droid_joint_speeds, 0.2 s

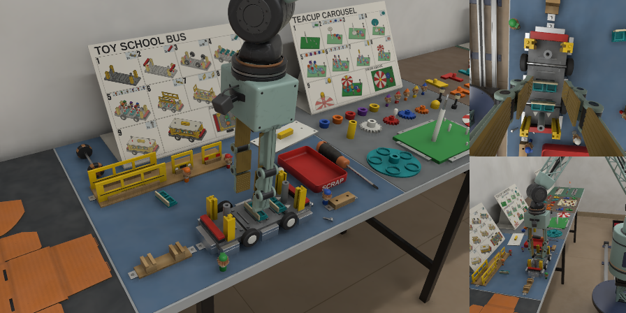R joints 50 33 108 0 38 -50, 494 -557 89, 1 0 -100, -1 -100 0, 57. Torso joints 22. Base. Camera 860 -19 579, -44 -72 -54, -86 51 2

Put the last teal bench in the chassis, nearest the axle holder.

[0.00, 0.13, -0.45, 0.01, 0.32, 1.17, 0.90, 0.000, 0.000, 0.000, 0.00]
